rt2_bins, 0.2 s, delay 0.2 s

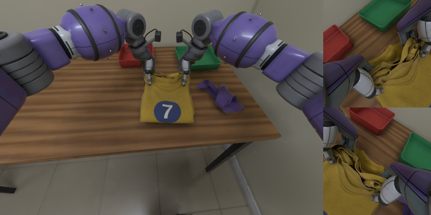R 607 -93 80, -46 6 -89, 88 15 -44, 7, tips 15 36 125, 21 59 126, 4 57 126, -12 57 122. L 611 48 81, -46 -5 -89, -88 19 45, 9, tips 16 -35 125, 21 -59 126, 4 -59 125, -13 -58 122. Base. Head 0 52. Camera 185 0 436, 62 0 -78, 0 -100 0

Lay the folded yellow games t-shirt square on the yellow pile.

0 131 128 129 128 119 128 199 129 126 127 128 130 128 128 128 128 128 129 128 131 127 128 127 117 126 196 130 127 128 128 128 129 129 127 128 128 126 128 128 128 128 128 128
